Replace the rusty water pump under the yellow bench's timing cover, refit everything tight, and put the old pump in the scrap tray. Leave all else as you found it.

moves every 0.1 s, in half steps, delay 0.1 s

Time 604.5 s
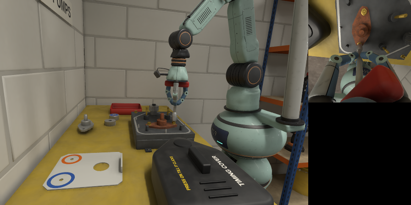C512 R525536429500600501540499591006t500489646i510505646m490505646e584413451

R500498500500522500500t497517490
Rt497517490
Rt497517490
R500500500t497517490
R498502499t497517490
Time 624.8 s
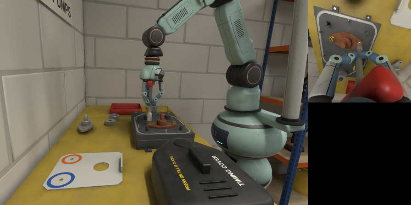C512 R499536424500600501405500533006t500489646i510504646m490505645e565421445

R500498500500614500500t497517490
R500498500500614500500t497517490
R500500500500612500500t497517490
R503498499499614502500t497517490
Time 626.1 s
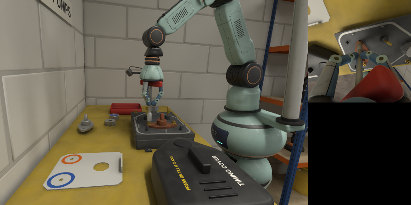C512 R499536424500600501554499584006t500489646i510504646m490505645e565421445

R500506500t497517490
R500508500t497517490
R500506500t497517490
R500506500t497517490
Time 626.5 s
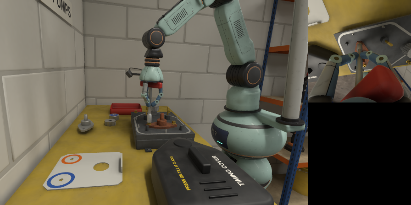C512 R499538424500600501553499584006t500489646i510504646m490505645e564422445

R500506500t497517490
R500504500t497517490
Rt497517490
Rt497517490
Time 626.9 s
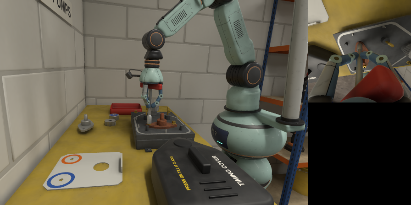C512 R499539424500600501553499585006t500489646i510505646m490505645e563422445

Rt497517490
R500500500500494500500t497517490
R500500500500456500500t497517490
R500500500500414500500t497517490
R500500500500394500500t497517490
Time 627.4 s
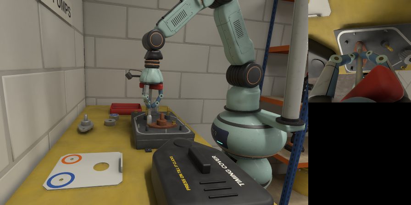C512 R499539424500600501523499597006t500489646i510505646m490505645e563422445

R500500500500390500500t497517490
R500500500500390500500t497517490
R500498500500390500500t497517490
R500498500500390500500t497517490
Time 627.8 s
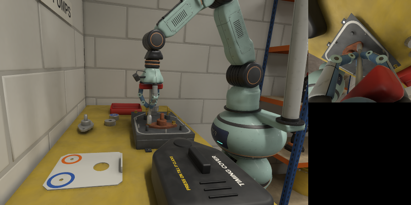C512 R499539424500600501444499583006t500489646i510505646m490505645e564422445

R500500500500390500500t497517490
R500500500500392500500t497517490
R500498500500392500500t497517490
R500498500501390498500t497517490
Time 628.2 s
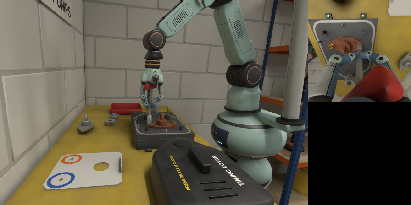C512 R499539424500600501401500515006t500489646i510504646m490504645e564422445

R500500500501388498500t497517490
R500500500500390500500t497517490
R500498500500390500500t497517490
R500498500500390500500t497517490
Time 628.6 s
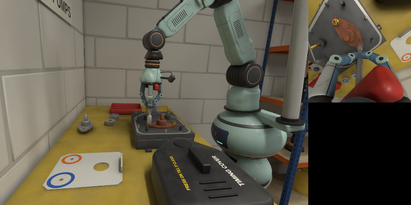C512 R499539424500600501417500445006t500489646i510505646m490504645e564422445

R500500500501392498500t497517490
R499498502501392498500t497518490
R500498500500390500500t497517490
R500498500500390500500t497517490
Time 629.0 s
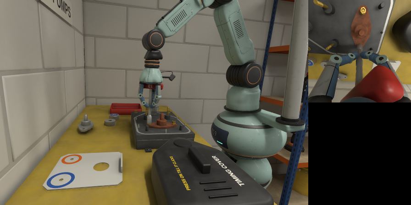C512 R499539424500600500495500400006t500489646i510505646m490504645e563422445

R500498500500390500500t497517490
R500498500500390500500t497517490
R500498500502392501500t497517490m519488487
R500498500502392501500t497517490
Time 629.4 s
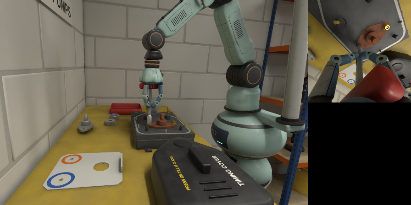C512 R499539424500600501571500429006t500489646i510505646m490505645e564422445

R500498500500392500500t497517490
R498498499500392500500t497517490
R498498499500402500500t497517490
R500492500500456500500t497517490
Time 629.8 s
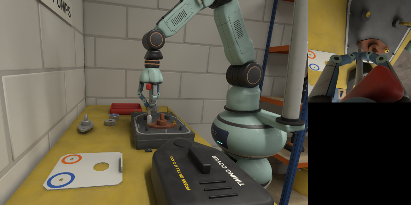C512 R499539424500600500600500501006t500489646i510505646m490505646e563422445

R500486500500510500500t497517490
R500484500500526500500t497517490
R500486500500528500500t497517490
R500490500499558502500t497517490
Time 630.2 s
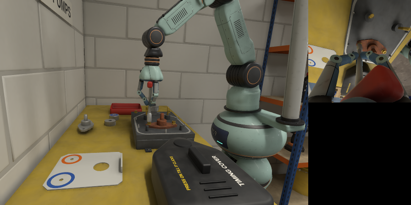C512 R499536424500600501600500492006t500489646i510505646m490504646e564422445

R501496498499592502500t497517490
R501498498500610500500t497517490
R500498500500612500500t497517490
R499500502500614500500t497517490
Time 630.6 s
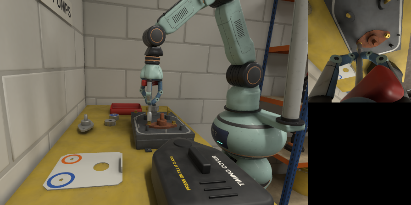C512 R499536424500600501564501423006t500489646i510505646m490504646e565421445

R499500502500614500500t497517490
R500498500500614500500t497517490
R500498500500614500500t497517490
R500498500500616500500t497517490
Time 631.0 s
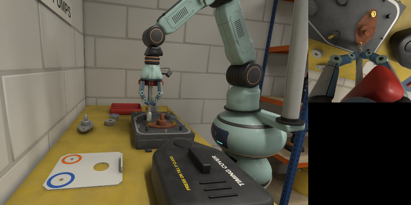C512 R499536424500600501482501402006t500489646i510505646m490504646e565421445

R500500500500614500500t497517490
R500500500499612502500t497517490
R499498502499614502500t497517490
R501498503497614501500t497517490
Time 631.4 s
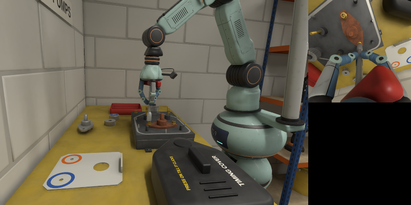C512 R498536424500600501420500440006t500489646i510505646m490504646e565421445

R502498501498614499500t497517490
R502498501500614500500t497517490
R500500500500614500500t497517490
R501500498500614500500t497517490
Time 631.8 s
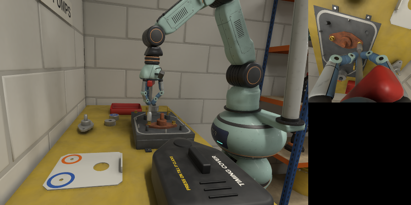C512 R499536424500600501402500522006t500489646i510505646m490504646e565421446

R500498500500614500500t497517490
R502498501500614500500t497517490
R502498501499614502500t497517490
R501500498499614502500t497517490
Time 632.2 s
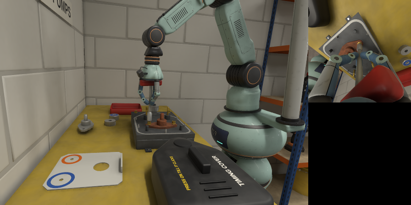C512 R499536424500600500463500593006t500489646i510505646m490504646e565421446

R501500498500614500500t497517490
R501500498500614500500t497517490
R500498500500606500500t497517490
R500498500500566500500t497517490
